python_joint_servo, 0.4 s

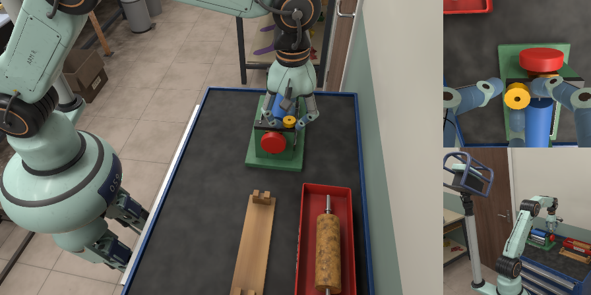R joints 2 36 68 0 71 -141, 603 -24 1106, 1 0 -100, -75 66 -1, 34, tips 0 -25 147, 22 13 147, -22 12 147. Torso joints 319. Base. Camera 542 -523 1572, -13 67 -74, 99 6 -12
arm.servo_j([0.041, 0.623, 1.192, 0.002, 1.247, -2.464])
arm.gripper.move(0.034)
arm.move_thumb(0.000, -0.025, 0.147)
arm.move_index(0.022, 0.013, 0.147)
arm.move_middle(-0.022, 0.012, 0.147)
torso.move(0.319)
base.move(0.000, 0.000, 0.000)

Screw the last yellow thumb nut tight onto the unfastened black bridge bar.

arm.servo_j([0.041, 0.624, 1.193, 0.002, 1.245, -2.455])
arm.gripper.move(0.023)
arm.move_thumb(0.000, -0.019, 0.147)
arm.move_index(0.017, 0.010, 0.147)
arm.move_middle(-0.017, 0.009, 0.147)
